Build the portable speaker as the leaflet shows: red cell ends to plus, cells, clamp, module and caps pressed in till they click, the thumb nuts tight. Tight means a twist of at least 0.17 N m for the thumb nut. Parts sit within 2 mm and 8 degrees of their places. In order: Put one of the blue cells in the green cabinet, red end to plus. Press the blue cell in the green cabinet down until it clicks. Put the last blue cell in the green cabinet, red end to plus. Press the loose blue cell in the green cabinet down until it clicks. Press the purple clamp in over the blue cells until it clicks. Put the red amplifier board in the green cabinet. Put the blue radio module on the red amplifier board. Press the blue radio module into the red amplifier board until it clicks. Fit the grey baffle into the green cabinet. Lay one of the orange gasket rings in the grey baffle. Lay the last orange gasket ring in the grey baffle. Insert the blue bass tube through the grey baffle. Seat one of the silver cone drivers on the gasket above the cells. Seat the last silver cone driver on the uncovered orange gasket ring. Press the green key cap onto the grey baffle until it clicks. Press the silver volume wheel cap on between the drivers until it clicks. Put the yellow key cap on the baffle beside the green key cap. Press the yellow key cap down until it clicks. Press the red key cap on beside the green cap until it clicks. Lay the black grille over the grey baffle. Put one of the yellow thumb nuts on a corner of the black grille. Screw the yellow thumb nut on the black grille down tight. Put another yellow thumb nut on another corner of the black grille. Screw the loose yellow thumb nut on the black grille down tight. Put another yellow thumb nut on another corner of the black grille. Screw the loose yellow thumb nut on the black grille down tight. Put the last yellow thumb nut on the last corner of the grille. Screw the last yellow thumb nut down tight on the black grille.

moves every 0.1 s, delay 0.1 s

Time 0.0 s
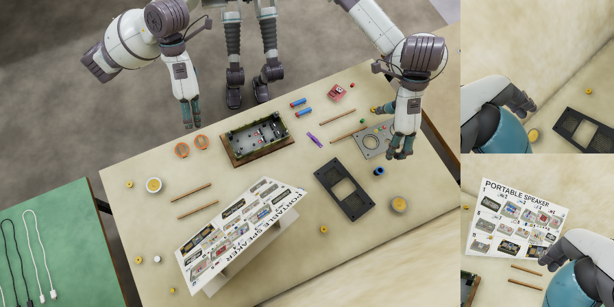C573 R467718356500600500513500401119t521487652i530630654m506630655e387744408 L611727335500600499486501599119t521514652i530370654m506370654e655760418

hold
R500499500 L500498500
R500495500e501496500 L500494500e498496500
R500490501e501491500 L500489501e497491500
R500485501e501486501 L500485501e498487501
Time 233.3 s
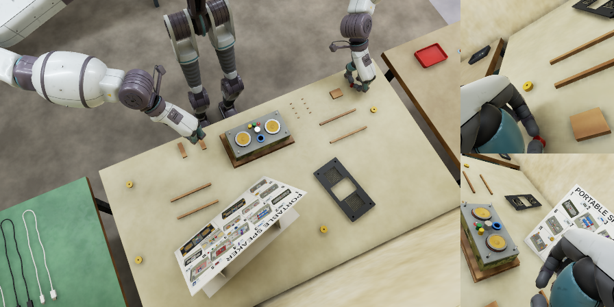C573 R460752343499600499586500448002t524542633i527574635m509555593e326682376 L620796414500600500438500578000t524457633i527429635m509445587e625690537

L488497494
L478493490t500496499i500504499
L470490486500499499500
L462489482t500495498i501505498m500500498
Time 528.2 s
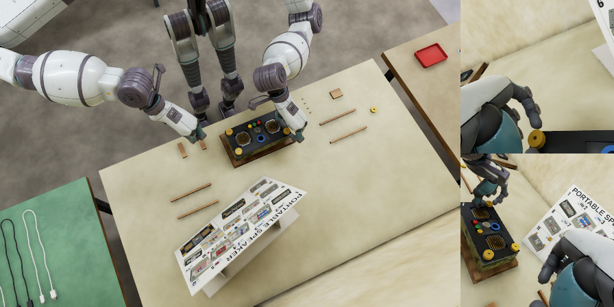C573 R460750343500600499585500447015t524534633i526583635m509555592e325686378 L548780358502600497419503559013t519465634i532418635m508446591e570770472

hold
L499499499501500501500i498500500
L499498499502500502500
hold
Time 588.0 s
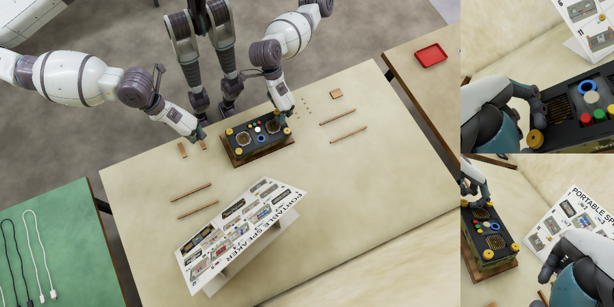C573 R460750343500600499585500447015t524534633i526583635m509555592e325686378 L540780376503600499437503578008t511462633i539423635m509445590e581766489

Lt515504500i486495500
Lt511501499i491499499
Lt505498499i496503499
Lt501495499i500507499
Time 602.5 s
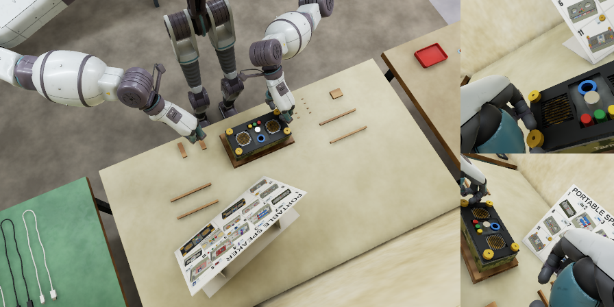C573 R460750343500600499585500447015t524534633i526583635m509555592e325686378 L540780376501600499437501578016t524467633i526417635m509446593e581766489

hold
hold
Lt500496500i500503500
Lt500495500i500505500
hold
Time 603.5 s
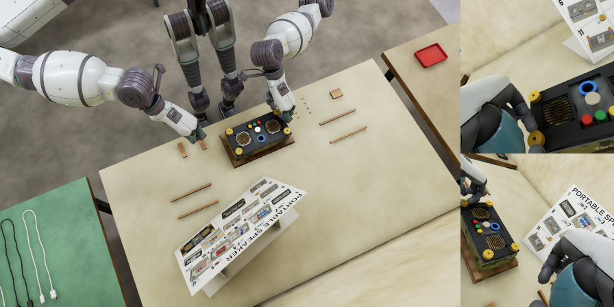C573 R460750343500600499585500447015t524534633i526583635m509555592e325686378 L540780376501600500437501578007t524462632i526423634m509446590e581766489

Lt503480492i504519491m500500496
Lm500500496
L500500500500504500500t503481491m500500496
L500501499500512500500i501520489m500500496e517489507
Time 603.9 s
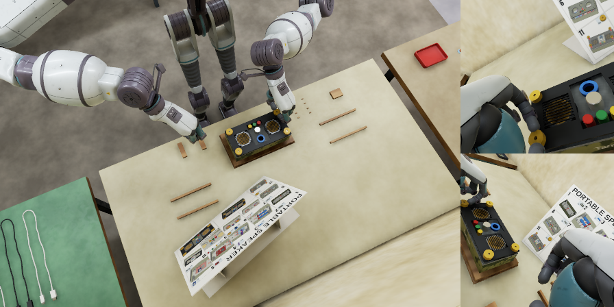C573 R460750343500600499585500447015t524534633i526583635m509555592e325686378 L540779376501600499439501579007t525461633i531423636m509446585e582765489

L499501499500517500500
L499501499500519501500m500500496
L499501499500519501500
L500501499500519500500t504481491m500499497
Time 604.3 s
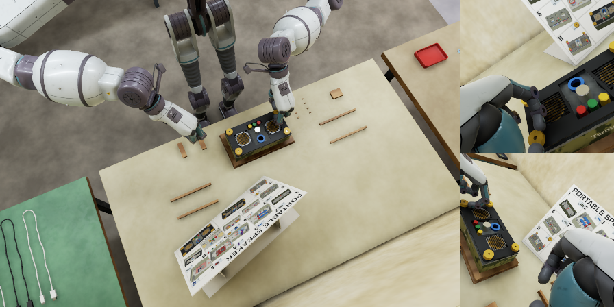C573 R460750343500600499585500447015t524534633i526583635m509555592e325686378 L540780376501600499458501591004t524461633i540427635m509446581e589760492

L501501499500519500500t504479490i491518489
L502501498500519501500e525478505
L503501498500519501500t506480490m500499499
L506501499500518500500t505480490i498520488
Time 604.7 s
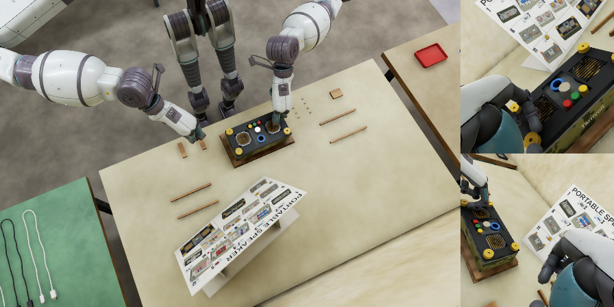C573 R459750343500600499585500447015t524534633i526583635m509555592e325686378 L538779375501600499489501599005t521461633i531425636m509445579e600751494

L507502499500518500500
L507502498500518500500
L508502498500518500500
L508502498500518500500
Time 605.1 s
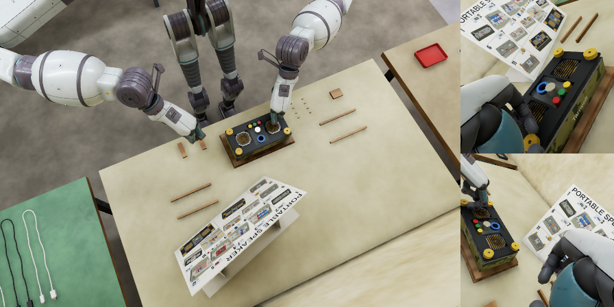C573 R459750343500600499585500447015t524534633i526583635m509555592e325686378 L538779375501600499517501598007t524462633i526424637m509444578e608743495

L508502498500518500500
L507502498500518501500
L506502498500514501500
L506502498
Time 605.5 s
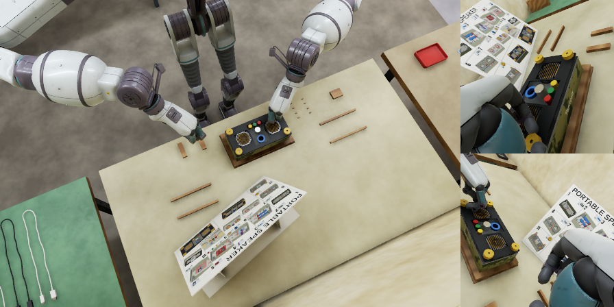C573 R460750343500600499585500447015t524534633i526583635m509555592e325686378 L538779375500600499541501591007t529461633i526424637m509444578e613736493

hold
hold
L501500500500500500500
hold
hold
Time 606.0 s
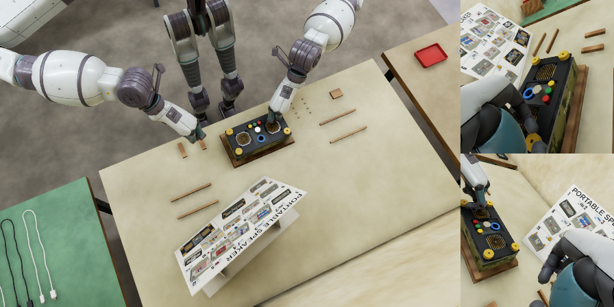C573 R460750343500600499585500447015t524534633i526583635m509555592e325686378 L538779375500600499542500591007t529461634i526424637m509444578e614736493

hold
L500500500
hold
hold
hold
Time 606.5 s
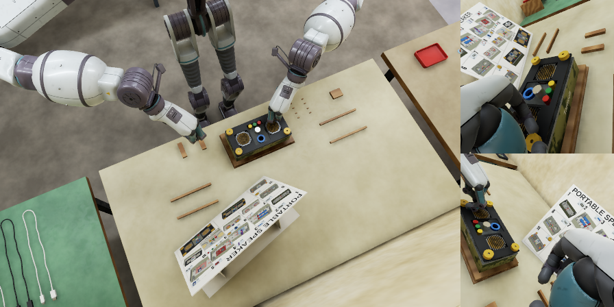C573 R460750343500600499585500447015t524534633i526583635m509555592e325686378 L538779375500600499542500591007t529461634i526424637m509444578e613736493

Lt498485493i504516491
L503501499t499496498i501505498
L504502498t500501500i499500500
L504503498i499499500
L504502498t499501500i499498500
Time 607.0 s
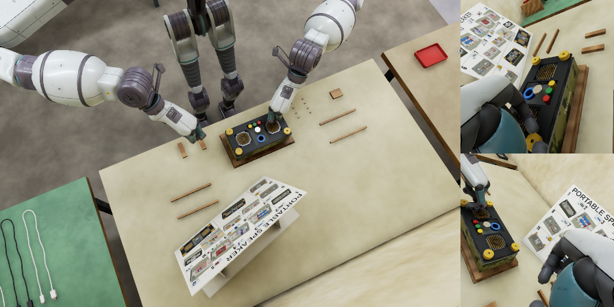C573 R459750343500600499585500447015t524534633i526583635m509555592e325686378 L539779375500600499542501591008t530462633i526423637m509444578e614736493

L503502499500500499500t499501500
Lt499504500i499496500
Lt497508502i499492499m500501505
Lt495507501i499493498m500502509
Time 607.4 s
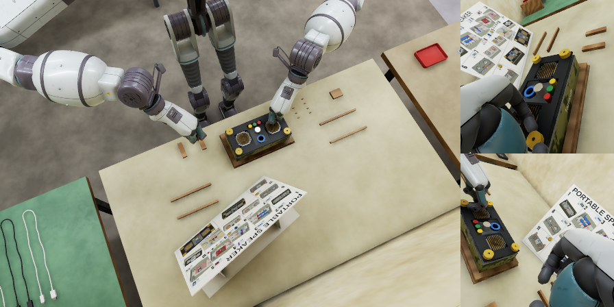C573 R460750343500600499585500447015t524534633i526583635m509555592e325686378 L540780375501600499542500591015t528467634i526419637m509445580e614736493

Lt496502499m500502509
L500500500t498497499i500500499m500500508
Li500502500m500499505
L500499500i500503500m500499504
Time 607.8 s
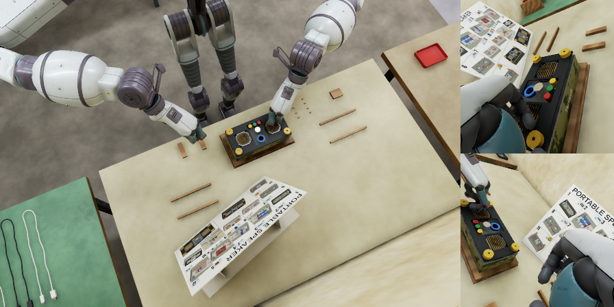C573 R460750343500600499585500447015t524534633i526583635m509555592e325686378 L540780375501600499542500591016t525467634i525415635m509446591e614736493

hold
L500499500i500501500
hold
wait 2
L501500500500492500500
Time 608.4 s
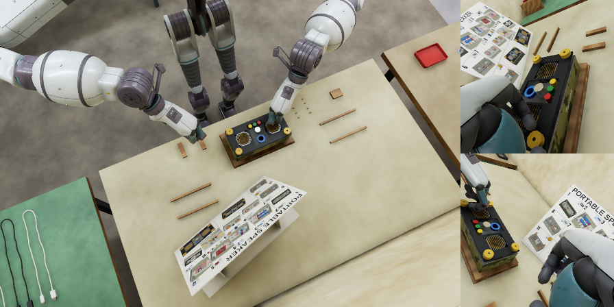C573 R460750343500600499585500447015t524534633i526583635m509555592e325686378 L539779375501600499542500591015t525466634i526417635m509445593e614736493

L501501500500485500500
L500501501500482500500
L499500501499481500500
L499500501499481500500
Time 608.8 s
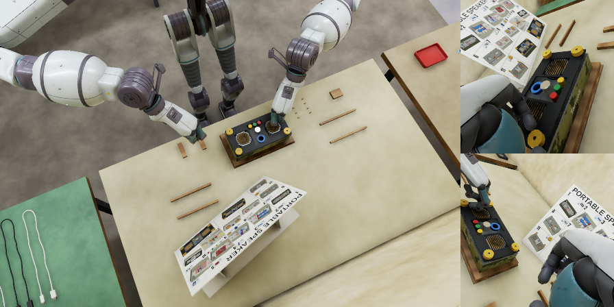C573 R460750343500600499585500447015t524534633i526583635m509555592e325686378 L540780375500600500522500597015t525466634i526417635m509445593e609741495

L500500500500481500500
L500500500500481499500
L500500501500481499500
L500500501500481499500
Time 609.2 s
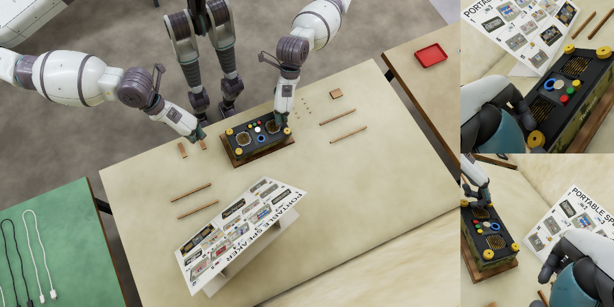C573 R460750343500600499585500447015t524534633i526583635m509555592e325686378 L540780375500600499498501600015t525466634i526417635m509445593e604747496

L499500501500481499500
L499500501500481499500
L499500501500482499500
L499500501500482499500
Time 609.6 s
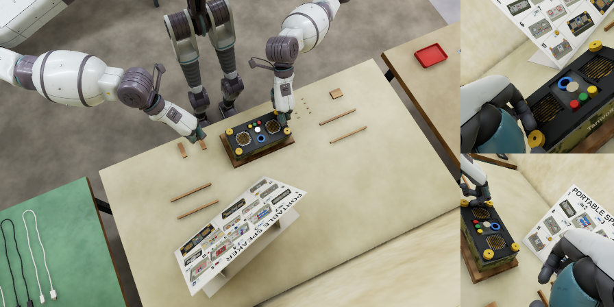C573 R460750343500600499585500447015t524534633i526583635m509555592e325686378 L540780376500600499467501594015t525466634i526417635m509445593e592758494

L499500500500482499500e480515490
L499500500500489499500
L500500500500496499500
hold
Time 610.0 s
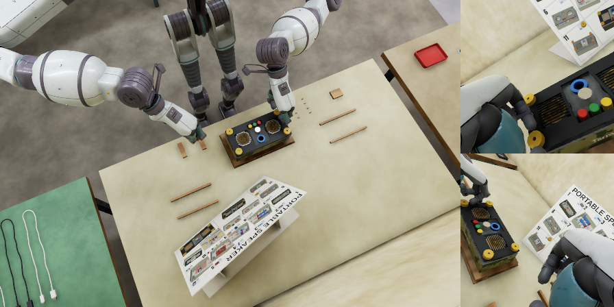C573 R460750343500600499585500447015t524534633i526583635m509555592e325686378 L540779376500600499449501586015t525466634i526417635m509445593e587761491

L500500500
Lt499499500i500502500
Lt500496499i501505500
hold
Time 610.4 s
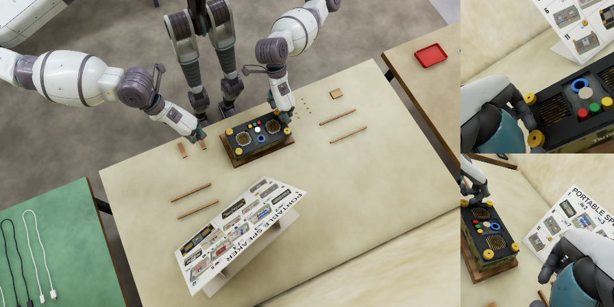C573 R460750343500600499585500447015t524534633i526583635m509555592e325686378 L540780376501600499449501586014t524466634i526418635m509445593e587762491

Lt500496500i501505500
Lt500502500i500501500
Lt500495498i501507497m500500498
Lt501487494i502514493m500501496
Lt502481491i504519489
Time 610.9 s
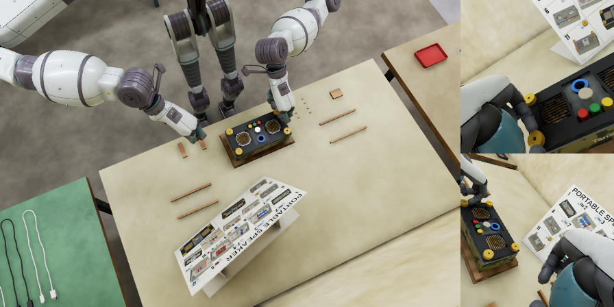C573 R460750343500600499585500447015t524534633i526583635m509555592e325686378 L540780376501600499449501586010t524464633i526422635m509445592e587762491

Lm500500496
Lt502480491i503520490m500500496
L499500500500502500500m500500496
L500501499500508500500m500500496
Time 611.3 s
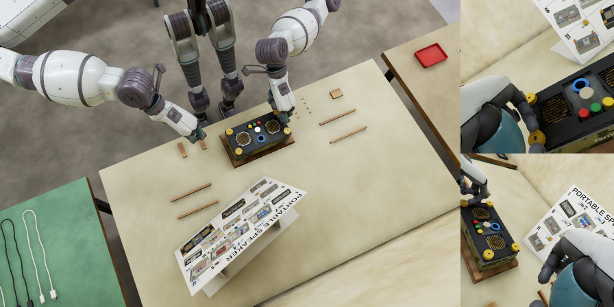C573 R460750343500600499585500447015t524534633i526583635m509555592e325686378 L540779376501600499449501586007t525462633i526423635m509446586e587761491

L500501499500515500500m500500496
L500501499500518500500
L500501499500519500500m500500497
L500501499500520500500
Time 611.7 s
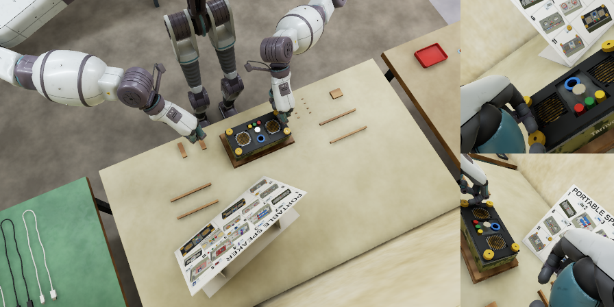C573 R460750343500600499585500447015t524534633i526583635m509555592e325686378 L540779376501600499464501593007t526462633i526423635m509446582e593757493

L500502499500520501500m500499498
L500502499500519501500
L499502499500519501500
L499502499500519501500
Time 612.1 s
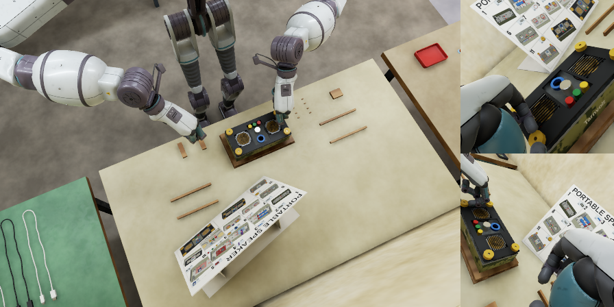C573 R460750343500600499585500447015t524534633i526583635m509555592e325686378 L540779375501600499495501600007t527462633i526423635m509445579e603747495

L499502499500519500500
L499502499500520500500
L499502499500520501500
L499502500500519501500
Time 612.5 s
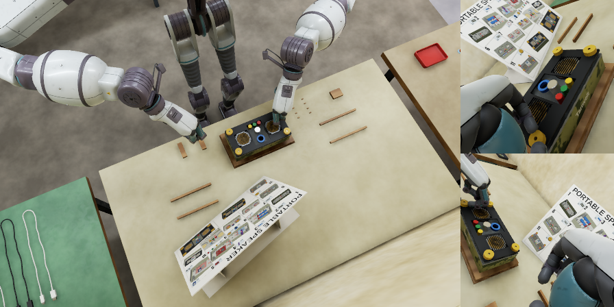C573 R460750343500600499585500447015t524534633i526583635m509555592e325686378 L540779375501600499523501597007t528462633i526423635m509445579e610740495

L499502500500518500500
L499502500500512500500
Lt496481490i504520489m500499499
L499502500
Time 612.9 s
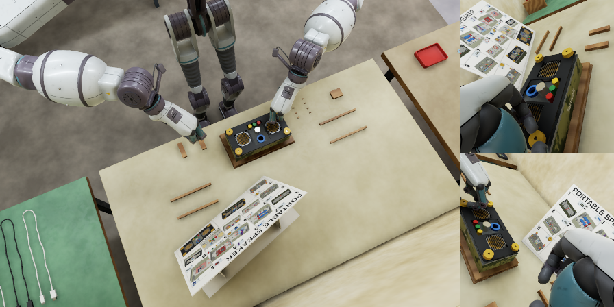C573 R460750343500600499585500447015t524534633i526583635m509555592e325686378 L540779375501600499542501591007t529462633i526423635m509445579e613736493

hold
hold
R500498499 L500500500500500500500
hold
hold
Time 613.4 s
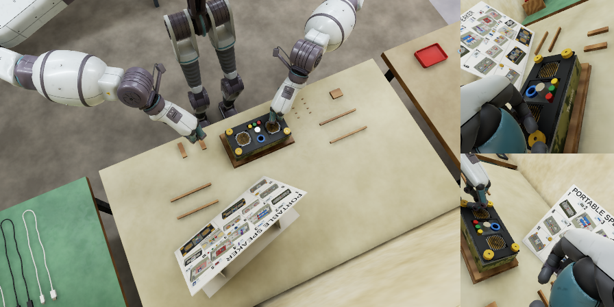C573 R460750343500600499585500447015t524534633i526583635m509555592e325686378 L540779375501600499541501591008t529462633i526423635m509444578e613736493

hold
Lt497488495i503513494
L500500500500502500500t499498499i500502499
Lt500501500i500499500
hold
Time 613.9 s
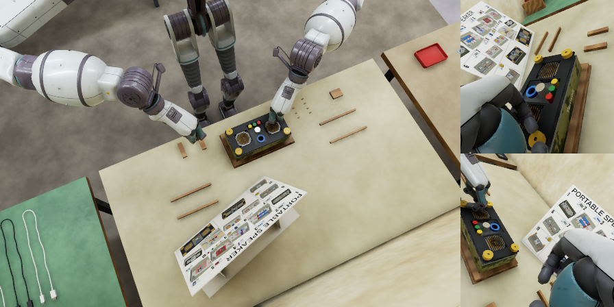C573 R460749343500600499585500447015t524534633i526583635m509555592e325685378 L540779375501600499542500591009t529462633i526423636m509444578e614736493

L500501500t500501500i500499500
Lt500502500i500499500
Lt500505500i500496500
Lt499506500i499496500
Lt499503500i499496500m500500502
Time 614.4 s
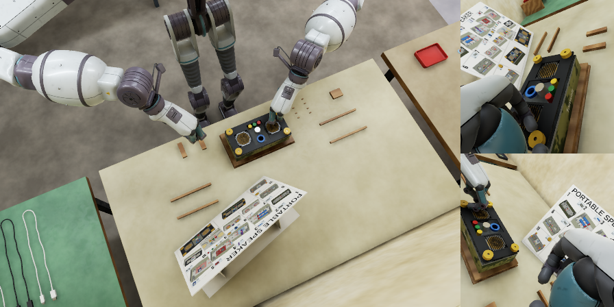C573 R460750343500600499585500447015t524534633i526583635m509555592e325685378 L540779375501600499542500591016t529467633i526419636m509444578e614736493

Lt497499500m500501507
Lt497498500i500500499m500502509
Lt497499500m500501509
L500499500m500500507
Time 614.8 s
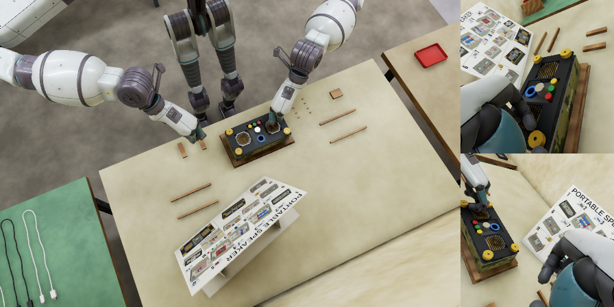C573 R460749343500600499585500447015t524534633i526583635m509555592e325685378 L540779375501600499542501591015t526467633i526417635m509446588e614735493

Lm500500505
hold
Lt499500500
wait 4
L500501500
L500502501
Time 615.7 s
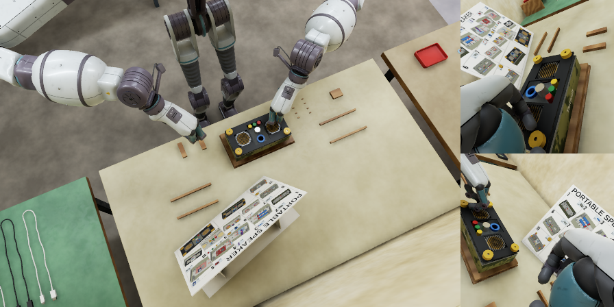C573 R460750343500600499585500447015t524534633i526583635m509555592e325685378 L540779375501600499542500591015t524467633i526417635m509446592e614735493

hold
hold
hold
L501494502t500503500i500497500
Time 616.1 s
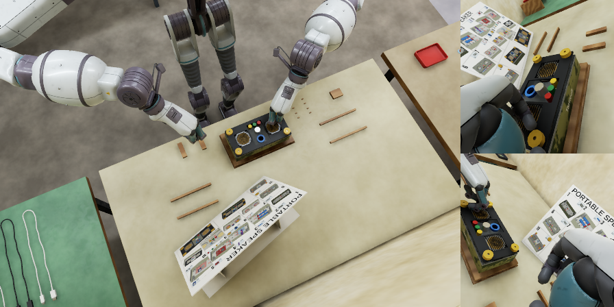C573 R460750343500600499585500447015t524534633i526583635m509555592e325685378 L540779375501600499542501591015t524467633i526417635m509446592e614735493

L503487506t500507500i499493500
L506478510t500509500i499491500
L507470515t499510506i498490506
L509463518t496509511i497490512
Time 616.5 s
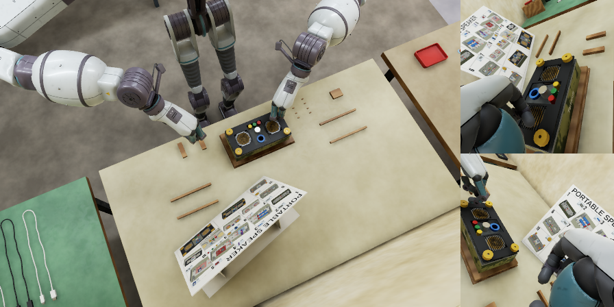C573 R460750343500600499585500447015t524534633i526583635m509555592e325685378 L542770379501600499542501591029t524476635i524408637m509446593e617730496

L511459520i498493510
L510462519
L508467516
L506475511t500501501
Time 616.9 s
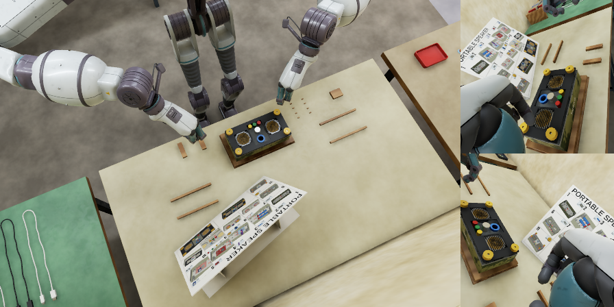C573 R460750343500600499585500447015t524534633i526583635m509555592e325685378 L545754387501600498542501591038t520482644i522401647m509446593e624718502

L505483508t502501501
L503492504
L501497501
hold
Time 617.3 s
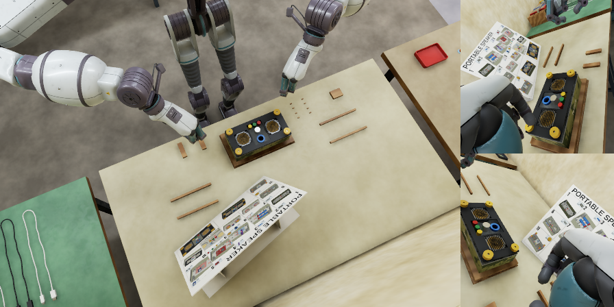C573 R460750343500600499585500447015t524534633i526583635m509555592e325685378 L547749389501600499542501591039t522483645i522401647m509446593e625714503

hold
hold
hold
hold
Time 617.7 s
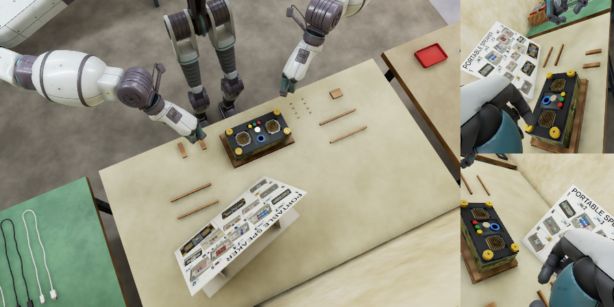C573 R460750343500600499585500447015t524534633i526583635m509555592e325685378 L547749389501600499542500591039t522483645i522401647m509446593e625714503

hold
hold
hold
hold
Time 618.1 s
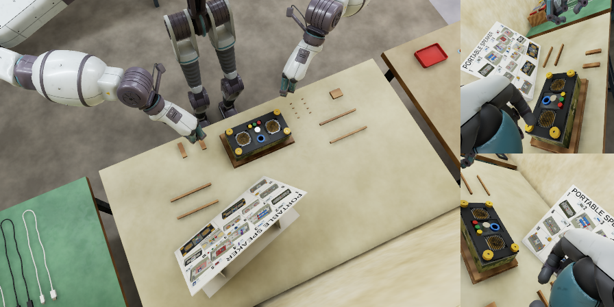C573 R460750343500600499585500447015t524534633i526583635m509555592e325685378 L547749389501600499542500591039t522483645i522401647m509446593e625715503

done
